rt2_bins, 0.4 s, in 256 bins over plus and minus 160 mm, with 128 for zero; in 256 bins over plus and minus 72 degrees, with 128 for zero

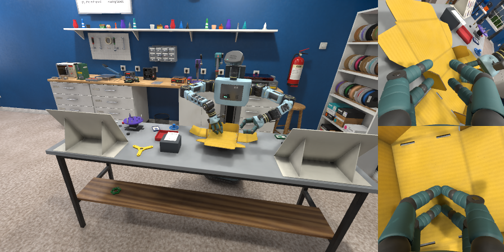R 513 -29 26, 8 46 -88, 99 -16 1, 0, tips 19 -6 130, 19 7 131, -19 7 130, -19 -6 129. L 605 139 122, 32 -82 -47, -62 -56 55, 25, tips 19 21 131, 19 -21 131, -19 -21 131, -19 20 131. Base. Camera 1760 105 637, -87 -26 -42, -30 96 2

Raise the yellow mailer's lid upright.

0 128 128 128 128 128 128 255 128 128 128 128 128 128 128 128 128 128 128 128 167 151 87 106 165 148 197 128 128 128 128 128 128 128 128 128 128 128 128 128 128 128
